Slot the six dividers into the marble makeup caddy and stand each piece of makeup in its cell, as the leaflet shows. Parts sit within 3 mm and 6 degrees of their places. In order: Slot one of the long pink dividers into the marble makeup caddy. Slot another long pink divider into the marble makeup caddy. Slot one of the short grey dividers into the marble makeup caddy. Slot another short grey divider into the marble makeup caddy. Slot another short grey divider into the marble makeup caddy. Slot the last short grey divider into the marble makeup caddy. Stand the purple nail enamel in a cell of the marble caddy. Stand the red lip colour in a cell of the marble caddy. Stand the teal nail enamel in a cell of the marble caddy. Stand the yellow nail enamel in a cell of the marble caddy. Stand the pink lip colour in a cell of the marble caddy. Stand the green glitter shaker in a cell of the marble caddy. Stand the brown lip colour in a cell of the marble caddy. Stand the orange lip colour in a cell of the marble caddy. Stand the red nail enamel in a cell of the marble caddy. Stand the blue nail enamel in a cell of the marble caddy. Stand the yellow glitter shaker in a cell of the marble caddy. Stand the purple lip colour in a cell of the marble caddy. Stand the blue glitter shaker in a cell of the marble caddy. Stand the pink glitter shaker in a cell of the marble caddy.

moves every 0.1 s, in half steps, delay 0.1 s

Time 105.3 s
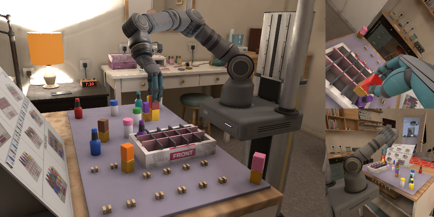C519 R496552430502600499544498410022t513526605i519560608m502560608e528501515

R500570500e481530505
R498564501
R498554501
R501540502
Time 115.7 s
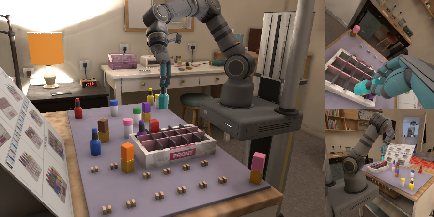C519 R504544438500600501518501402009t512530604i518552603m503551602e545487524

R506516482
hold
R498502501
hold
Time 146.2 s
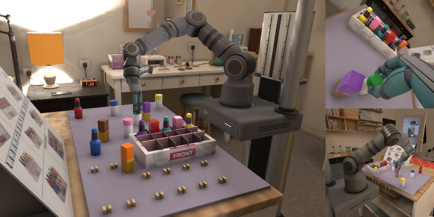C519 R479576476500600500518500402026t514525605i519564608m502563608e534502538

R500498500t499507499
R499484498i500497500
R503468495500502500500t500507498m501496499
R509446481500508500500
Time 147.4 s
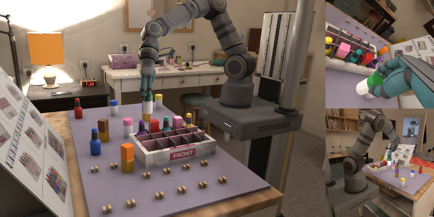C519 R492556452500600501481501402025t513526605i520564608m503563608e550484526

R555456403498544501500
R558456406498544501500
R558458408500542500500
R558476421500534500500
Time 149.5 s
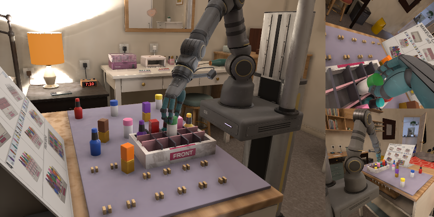C519 R511567425497600495443494418025t513526605i520564608m503563608e562478505

R499530502
R499516502
hold
hold
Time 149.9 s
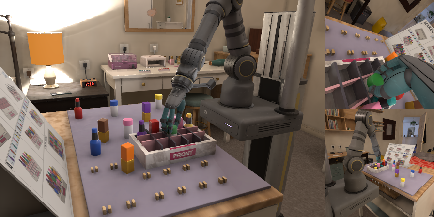C519 R511573425496600495443494418025t513526605i520564608m503563608e560479502

hold
Rt499496500i500502500m500503500
Ri500503500
Rt500497500
Rt500496500i500501500m500503500
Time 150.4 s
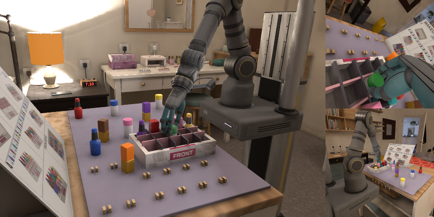C519 R511573425496600495443494418031t512523605i520566608m503565608e560480502

Rt499497499i499502499m500502499
Rt499499499m500502499
Ri499502499m500502499
Ri499502499
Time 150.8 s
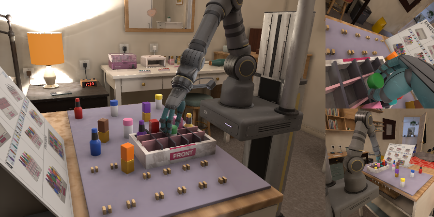C519 R511573425496600495443494418035t512521604i519569607m503568607e560480502

Ri499502499m500502499
hold
Ri500500499
Rm501500499
Ri500499499
R498498501i500499500m500499499
R498484501
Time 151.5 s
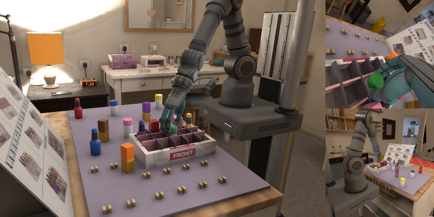C519 R511573425496600495443494418036t512521604i518569605m504570606e560479502

R498466501
R488442503
R475428507500498500500
R442436515502492499500
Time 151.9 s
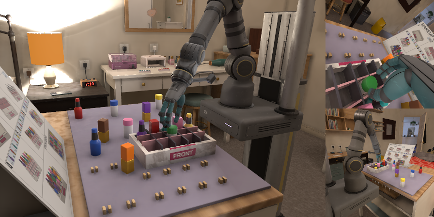C519 R510567425496600495443494418035t512521604i518569605m503569605e561479504

R409456522503486497500
R383482527503482497500
R373498527503482497500e388558540
R373508529503482497500
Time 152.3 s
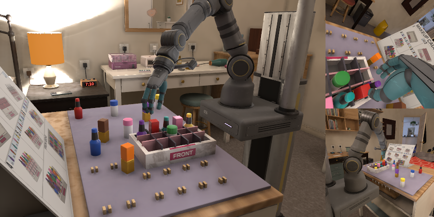C519 R495560429498600497450496414035t512521604i518569605m503569605e553481511

R374512531504482499500
R376514531504482499500
R377514528504482499500
R389516525502486499500
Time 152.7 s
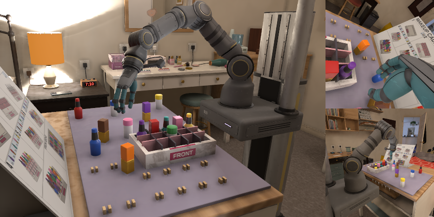C519 R473562434499600499460499409035t512521604i518569605m503569605e535494516

R407520523502490499500
R436524517
R463526510
R485518504
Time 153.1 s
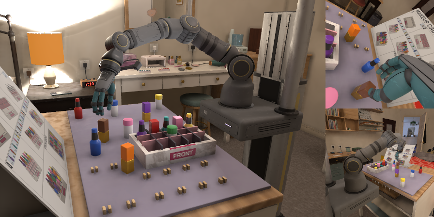C519 R458566438501600500465501406035t512521604i518569605m503569605e524507513

hold
hold
hold
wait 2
R498514499t501493501i500496500m500496500
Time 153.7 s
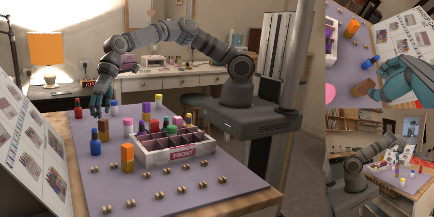C519 R457567438500600500465500406035t512521604i518569605m503569605e523509513

R496526499500498500500
R496536499
R498534499i500499500
R499522498
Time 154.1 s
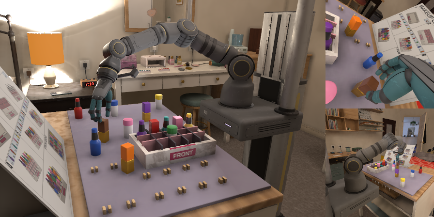C519 R456572438500600500466500406038t512515605i518565605m503565605e522510513

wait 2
R501500502
hold
Rt501507500i500497500m500497500
Rt500505501i501498501m499498501
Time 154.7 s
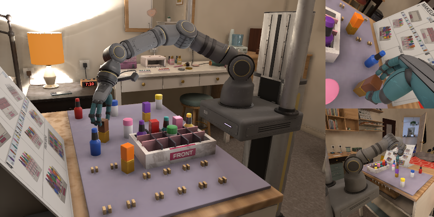C519 R456574438500600500466500406038t513514605i518565605m503565605e522511513

Rt500505500i501498500m500498500
Rt500506500i501498501m500498501
Rt501506500
Rt501506500i500498501m500498501
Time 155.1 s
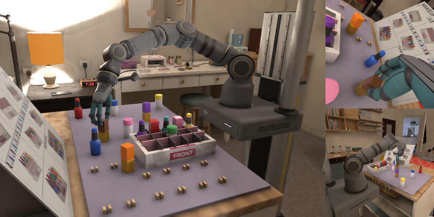C519 R456574438500600500466500406029t513521605i519562606m503562606e522511513

Rt501506499i500498500m500498500
Rt501507499i500498500m500498500
Rt500507498
Rt499507498i500498500
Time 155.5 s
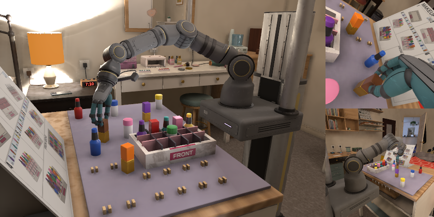C519 R456574438500600500466500406023t514526605i519561607m503561607e522511513

Rt499507498
Rt499507498m500497500
Ri500497500
Rt500507499
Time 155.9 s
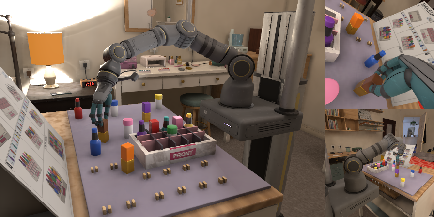C519 R456574438500600500466500406022t513528605i519562607m503562607e522511513

R500496500
R502482499
R505464497500504500500
R518444489500514500500
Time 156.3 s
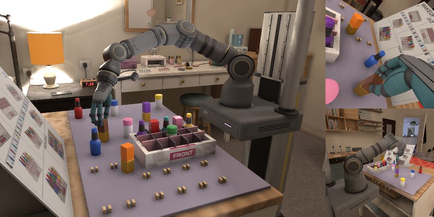C519 R457573438500600500466500406022t513528605i519562607m503562608e522511513

R532432481500526500500
R549430473500536500500
R557434466500542500500
R564442462500546500500
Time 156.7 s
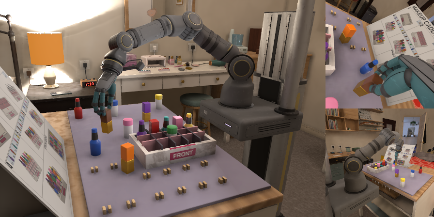C519 R461563435500600500454500411022t513528605i519562607m503562608e528502511

R568448459500546500500
R572450458500548500500
R572452458500548500500
R572452458500548500500
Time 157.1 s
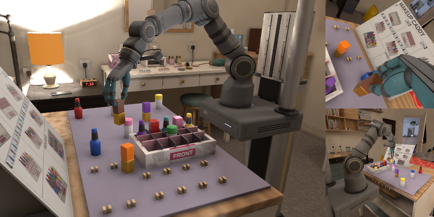C519 R473554428500600500432500427022t513528605i519562607m503562608e541489504

R572454458500546500500
R573464456500542500500
R571478456498536501500
R553502467500524500500
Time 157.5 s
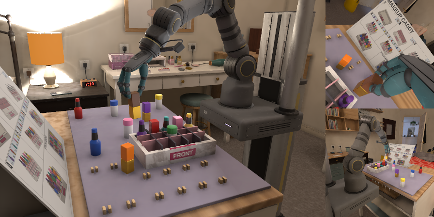C519 R485546420500600500415500448022t513528605i519562607m503562608e553483497

R532518481
R513520494
hold
hold
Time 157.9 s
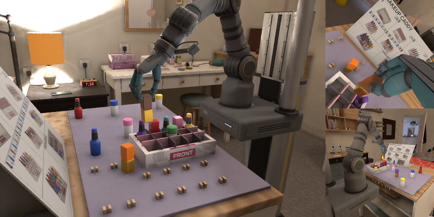C519 R493547416500600501410500457022t513528605i519562607m503562608e556483494

hold
R501516502497500503500
R502532501496500507500
R504552501496500509500
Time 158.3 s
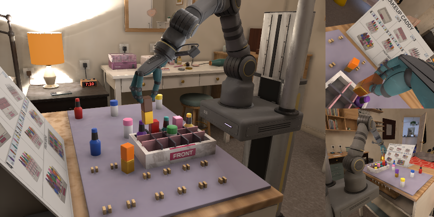C519 R493549416499600500410499457022t513528605i519562607m503562608e556483494

R502562501496500509500e494506491
R501570502
R499570502
R501564502
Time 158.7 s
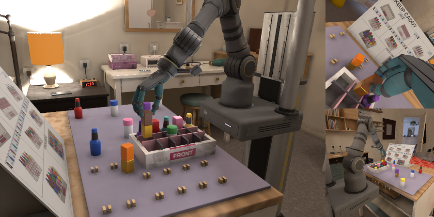C519 R493560416494600498410494457022t513528605i519562607m503562608e556483493

R501554502
R501542502
R499530502
hold
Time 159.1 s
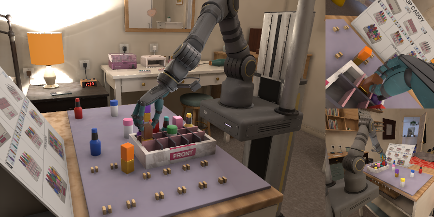C519 R493569416494600498410494457022t513528605i519562607m503562608e554485490

hold
hold
Rt499497500i500503500m500503500
Rt500498499i500504500
R500502500i500504500m500503500
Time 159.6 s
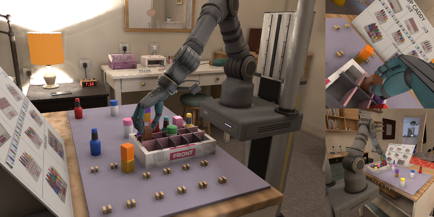C519 R493571416494600498410494457024t512527605i519564607m503564608e553486489

Rt500497500i500502500
Rt499496500m500501499
Rt499497500i499502499m500502499
Rt499499500
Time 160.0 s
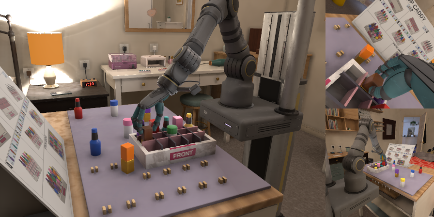C519 R493571416494600498410494457030t512524605i519566607m503566607e553486489

Rm501501499
hold
hold
R498482501t501492500i499496499m500497499
R495464497500498500500t501490500i499497499m500498499
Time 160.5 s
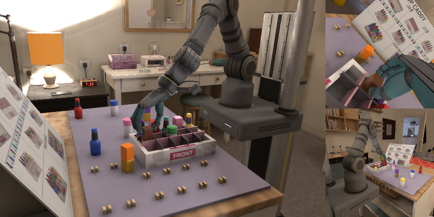C519 R493571416494600498410494457032t511523605i518568606m504567606e553486489

R486450479501488498500
R474452457503476495500
R462468436504464493500
R455486423502458493500
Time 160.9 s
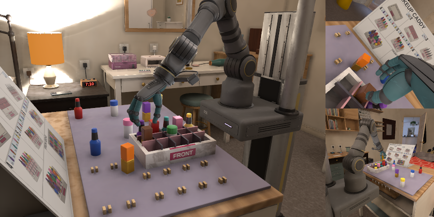C519 R491563411496600499414496450039t512514605i517565605m504565605e552486490

R452504420503456495500
R455516425501460496500
R464526443501472498500
R478528464499486498500
